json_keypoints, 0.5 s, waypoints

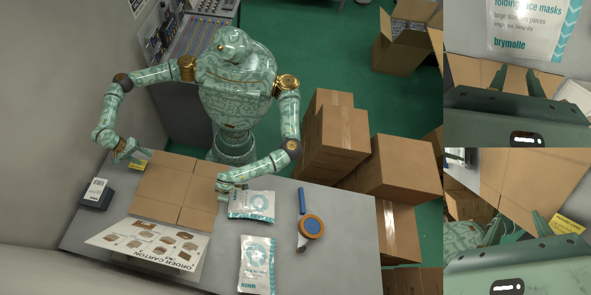R 513 -324 184, -8 56 -83, 56 -66 -50, 60. L 553 90 88, 0 -2 -100, 100 5 0, 40. Base. Camera 862 184 1148, -46 -15 -87, -29 96 -2
{"right": {"points": [523.3, -391.2, 283.2, 490.7, -297.8, 204.3, 535.6, -350.8, 163.9]}, "left": {"points": [553.1, 92.2, 208.3, 583.4, 91.4, 88.3, 523.3, 88.4, 88.3]}, "base": [0.0, 0.0, 0.000]}

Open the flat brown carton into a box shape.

{"right": {"points": [548.7, -413.6, 252.2, 550.2, -311.7, 177.2, 550.7, -377.3, 131.0]}, "left": {"points": [552.5, 92.2, 207.8, 582.7, 91.4, 87.8, 522.6, 88.4, 87.8]}, "base": [0.0, -0.1, 0.000]}
